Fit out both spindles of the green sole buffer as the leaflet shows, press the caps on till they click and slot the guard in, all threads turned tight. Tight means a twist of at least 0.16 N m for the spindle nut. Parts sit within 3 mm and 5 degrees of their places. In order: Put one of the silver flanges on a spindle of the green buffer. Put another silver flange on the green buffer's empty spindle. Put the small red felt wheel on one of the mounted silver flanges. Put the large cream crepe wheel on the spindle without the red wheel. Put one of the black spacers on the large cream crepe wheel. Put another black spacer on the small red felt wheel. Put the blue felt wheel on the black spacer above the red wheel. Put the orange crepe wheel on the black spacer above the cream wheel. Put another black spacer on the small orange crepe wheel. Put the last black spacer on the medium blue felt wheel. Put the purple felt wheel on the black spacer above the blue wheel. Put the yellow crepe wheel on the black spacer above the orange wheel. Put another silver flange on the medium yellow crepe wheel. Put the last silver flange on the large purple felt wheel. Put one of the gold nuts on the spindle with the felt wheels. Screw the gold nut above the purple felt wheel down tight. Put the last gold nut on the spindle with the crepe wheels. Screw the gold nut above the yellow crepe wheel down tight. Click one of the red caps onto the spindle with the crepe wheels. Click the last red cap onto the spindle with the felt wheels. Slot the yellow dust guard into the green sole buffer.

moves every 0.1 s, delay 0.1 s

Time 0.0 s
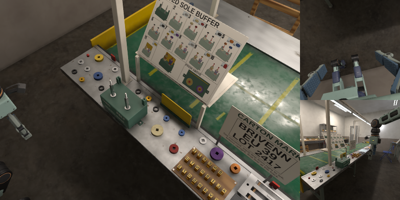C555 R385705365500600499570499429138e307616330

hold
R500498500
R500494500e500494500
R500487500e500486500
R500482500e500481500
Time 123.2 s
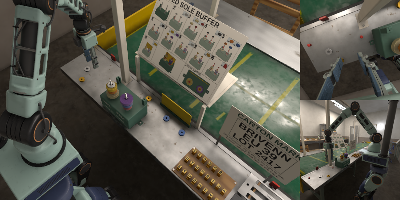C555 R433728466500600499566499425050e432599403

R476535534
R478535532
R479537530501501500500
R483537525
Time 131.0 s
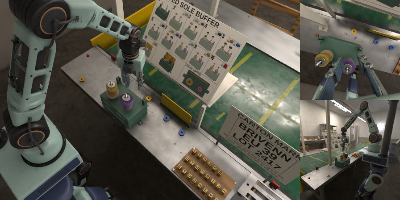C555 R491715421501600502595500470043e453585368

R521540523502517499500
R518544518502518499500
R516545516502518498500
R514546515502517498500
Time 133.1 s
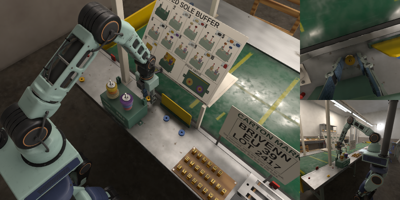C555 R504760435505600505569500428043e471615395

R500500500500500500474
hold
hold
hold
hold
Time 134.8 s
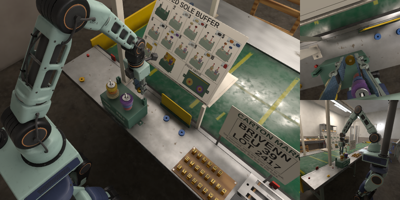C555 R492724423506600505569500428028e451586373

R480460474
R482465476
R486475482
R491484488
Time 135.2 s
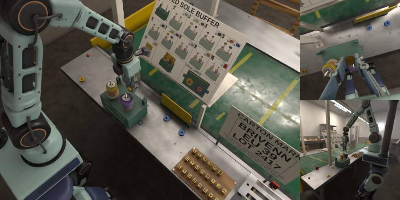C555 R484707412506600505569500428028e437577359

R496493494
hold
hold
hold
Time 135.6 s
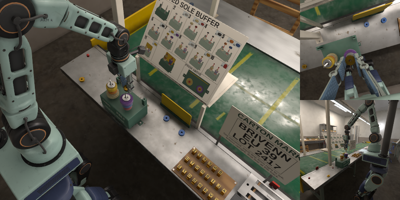C555 R483705410505600505569500428028e435576358

R498502499
R495505497
R495508496
R496509497
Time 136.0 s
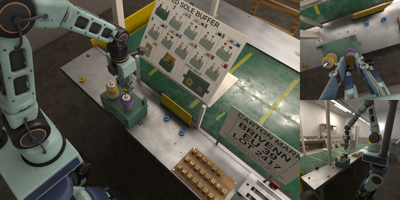C555 R481706409505600505569500428028e435576358

R498509499
R499509500
R500510500
R500510499
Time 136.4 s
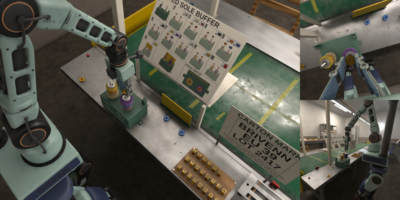C555 R481710409505600505569500428028e437577360

R500509499
R500509499
R500508499
R501506500
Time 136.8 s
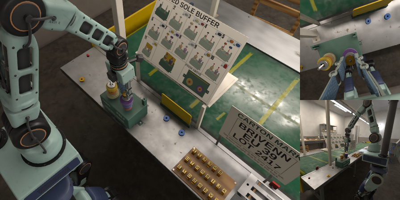C555 R481714409505600505569500428028e440578362

hold
hold
R501500499500499500513
hold
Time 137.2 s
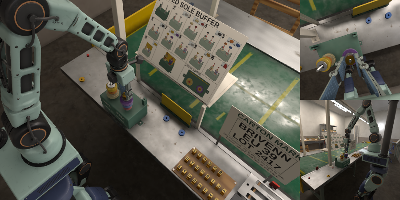C555 R480715409505600505569500427027e440578362

hold
hold
hold
R500500501498497501500
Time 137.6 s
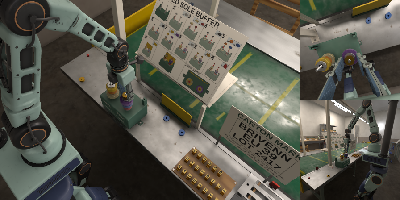C555 R481716408505600505569500428040e440578362

R500499501497493502500
R500499501497490503500
R500499500497490503500
R500500500498494502500
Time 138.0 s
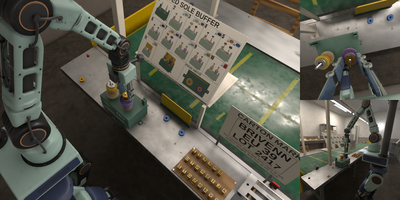C555 R481715409501600501577500436040e443579363

hold
hold
hold
R500500500500479500500
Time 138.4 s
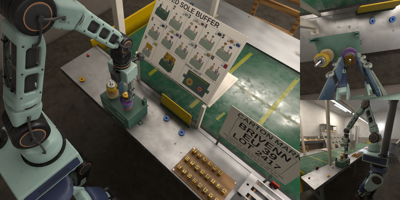C555 R481715409500600500579500439040e443580364

R500500500500458500500
R500500500500451500500
R500500500500450500500
R500500500500450500500
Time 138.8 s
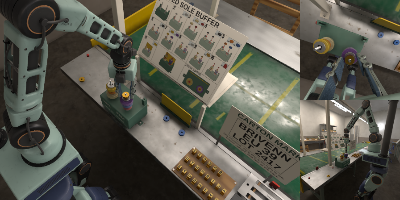C555 R481715409500600500600500502040e446580361

R500500500500451500500
R500500500500451500500
R500500500501451500500
R500500500501451500500
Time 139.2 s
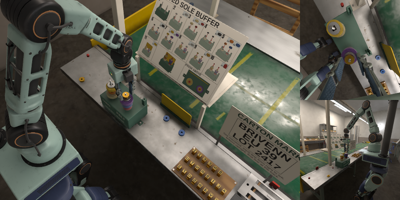C555 R481715409500600500572500570040e449580359

R500500499500451499500
R500500500500450499500
R499500500500451500500
R500500500500451500500
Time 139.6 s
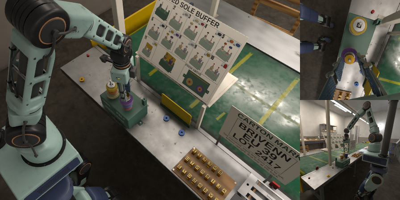C555 R481715409500600500505500600040e452581355

R500501500500451500500
R500501500500450500500
R500500500500455500500
R500500500500472500500
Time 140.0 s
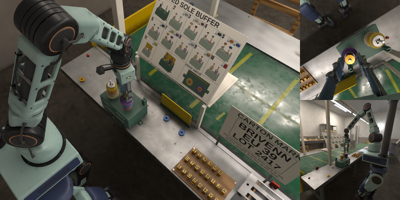C555 R481715409500600500437500578040e457583352

R500500500
hold
R500500500500500500477
hold
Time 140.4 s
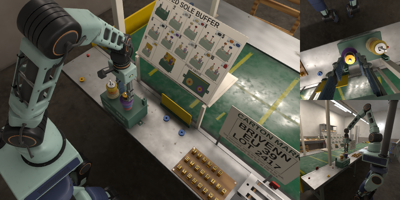C555 R481715409500600500431500572039e457583351

hold
hold
hold
hold
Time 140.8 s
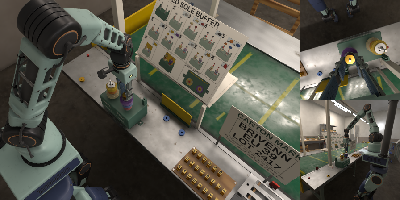C555 R481715409500600500431500572027e457583351

R500500500500504500500
R500500500500523500500
R500500500500543500500
R500500500500553500500
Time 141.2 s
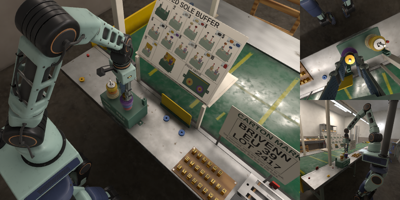C555 R481715409500600500459500591027e455582353

R500500500500554500500
R500500500500554500500
R500500500500554500500
R500500500500554500500
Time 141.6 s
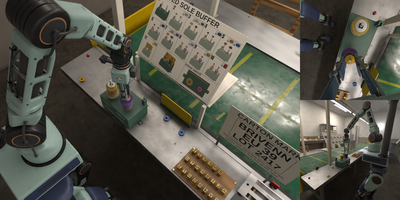C555 R481715408500600500539500592027e450581357

R501500501500554500500
R501500501500555500500
R501500501500554500500
R501500501500555500500
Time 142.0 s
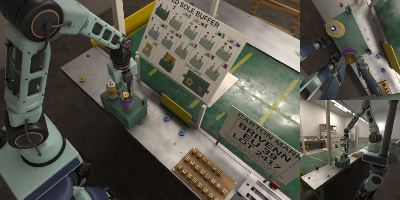C555 R480715408500600500594500534027e446580361

R501500501500554500500
R501500501500554500500
R501500501501554500500
R502500501501554500500
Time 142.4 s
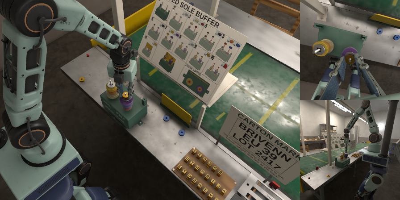C555 R480715408500600500589500454027e443580363

R502500501500554500500
R502499501500555500500
R502499501500555500500
R502499501501555500500
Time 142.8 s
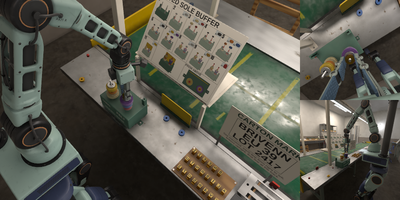C555 R480716408500600499528499404027e440580366

R502499501501555500500
R502499501500555500500
R502499500500554500500
R502499500501555500500e496500502
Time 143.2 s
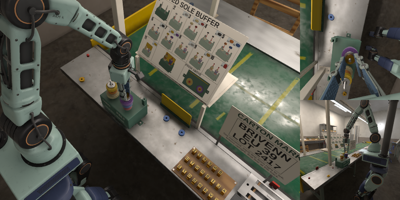C555 R480716408500600500448500415027e438580369

R502499500500554500500
R502499500500554500500
R502499500500554500500
R502499500500555500500
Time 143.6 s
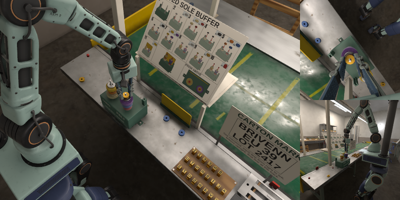C555 R480716409500600500402500480027e435580371

R502499500500555500500
R502499500500555500500
R502499500500550500500
R502499500500531500500
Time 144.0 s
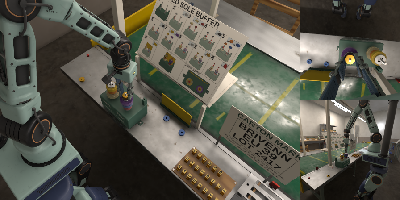C555 R480716408500600500418500557027e432580374

R502499500500511500500
hold
hold
R501499500500499500513
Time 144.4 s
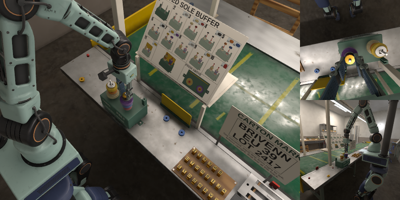C555 R480716408500600500424500565027e432580375

R500499500
R500500499500496500500
R499501499500490500500
R500500500500472500500
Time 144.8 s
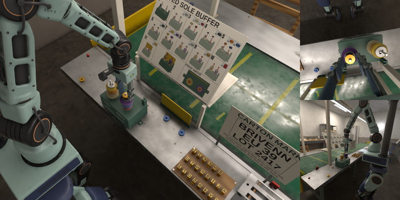C555 R480716408500600500419500559040e432580374

R500500500500455500500
R500500500500446500500
R500500500500445500500
R500500500500446500500
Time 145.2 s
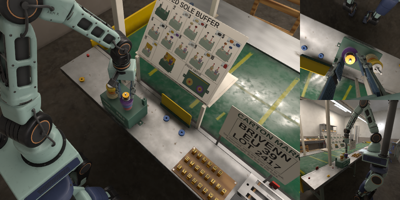C555 R480716408500600500401500489040e435580371

R500500500500445500500
R500500500500445499500
R500500500500446499500
R499500499500445500500
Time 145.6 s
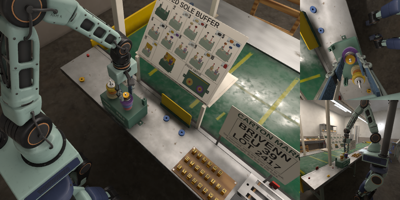C555 R480716408500600500441500420040e437579369

R500500500500445500500
R500500500500445500500
R500500500500445500500
R500500500500446500500
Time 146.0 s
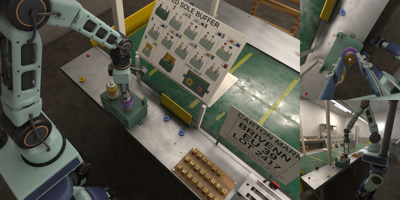C555 R480715408500600500520500402040e440579366

R500500500500446500500
R500500500500446499500
R500500500500445499500
R499500500500445500500
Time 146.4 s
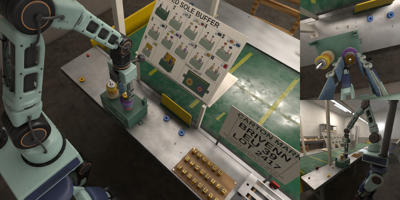C555 R480715408500600500586500449040e443580363

R500500500500446500500
R500500500500445500500e510501491
R500500500500446500500
R500500499500445499500
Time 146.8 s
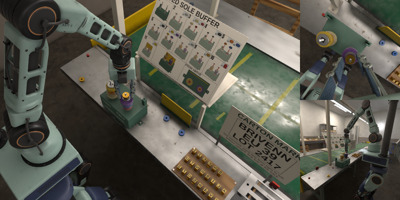C555 R480715408500600500596500529040e447580360

R500500500500446499500
R499500500500446500500
R500501500500446500500
R500501500500445500500
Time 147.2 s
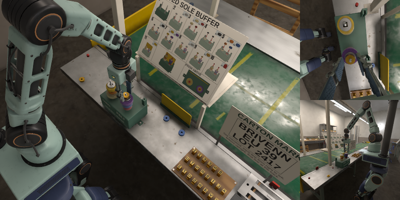C555 R480716408500600500544500590040e450581357

R500500500500445500500
R500500500500446500500
R500500500500445500500
R500500500500445500500
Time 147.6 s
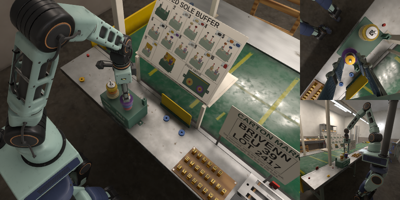C555 R480716408500600500463500593040e455582353

R500500500500449500500
R500500500501469500500
R500500500501490500500
R499500500500498500500
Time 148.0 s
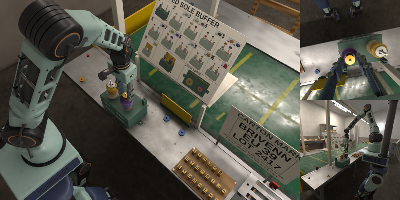C555 R480715408500600500424500564040e458583350

R500500500500500500477
hold
hold
hold
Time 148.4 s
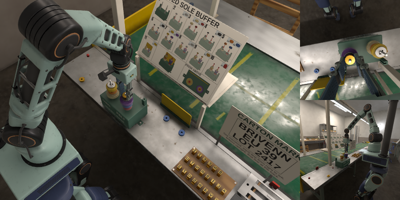C555 R480715408500600500423500564027e458583350

hold
hold
R500500500500504500500
R500500500500523500500
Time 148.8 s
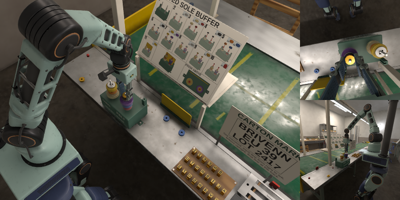C555 R480715408500600500425500566027e458583350

R500500500500544500500
R500500500500553500500
R500500500500555501500
R500500500500556501500
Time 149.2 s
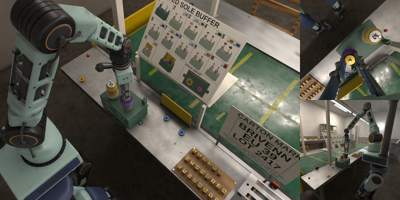C555 R480716408500600500489500599027e453582354

R500500500500555500500
R500500500500556500500
R500500499500556501500
R500500499500554501500
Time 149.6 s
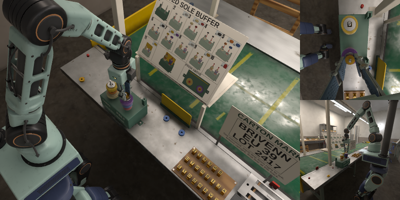C555 R480716409500600500567500574027e448580358

R500500499500555500500
R500500499499556500500
R500500499500556501500
R500500499500554501500
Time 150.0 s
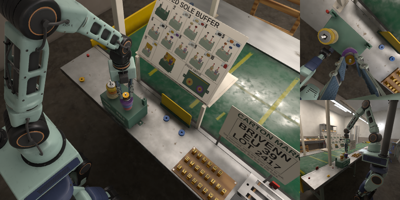C555 R480716409500600501600500501027e445580362

R500500499500555501500
R500500499499555501500
R500500499500556501500
R500500499500556501500
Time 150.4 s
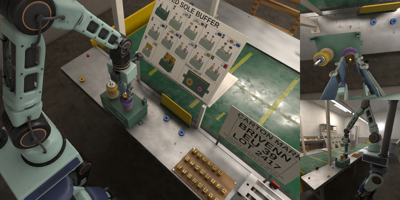C555 R480716409501600500567500426027e442579365

R500500499500555501500
R499500499500556501500
R499500500500556501500
R499500500501555501500
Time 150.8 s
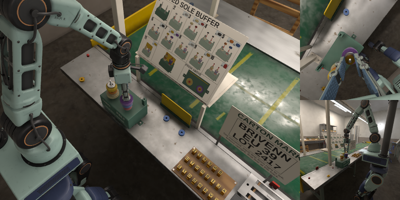C555 R480716408501600500490500401027e439580368

R500500500501555501500
R500500500501555501500
R500500500500555500500
R500500500500556500500
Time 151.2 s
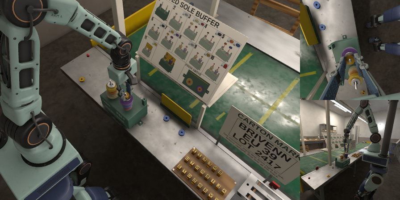C555 R480716408500600500420500440027e436580370

R500500501500556500500
R500500501500555500500e496501504
R500500501501555500500
R501500501501555500500
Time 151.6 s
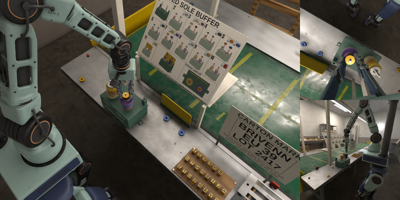C555 R480716408500600500402500520027e434580372

R501500501500552500500
R501500501500533500500
hold
hold
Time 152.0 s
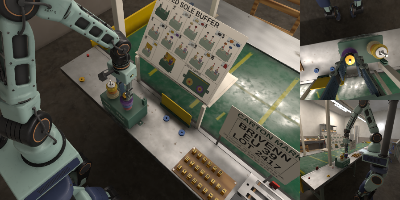C555 R480716408500600500424500565027e432580375

hold
R501500501500499500513
hold
R501500501500496500500
R501500500500490500500
R501500500500472500500
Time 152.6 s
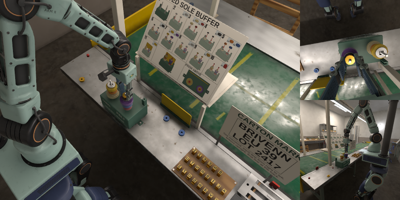C555 R480716408500600500420500560027e432580374

R501500501500454500500
R500500500500447500500
R500500500500444500500
R500500500500445500500
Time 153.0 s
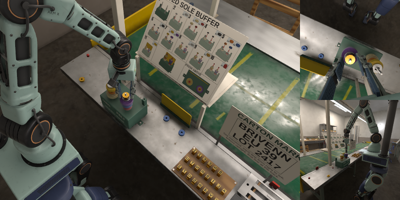C555 R480716408500600500401500489040e435580372

R500500500500445500500
R500500500500445500500
R500500499500446500500
R500500500500446500500
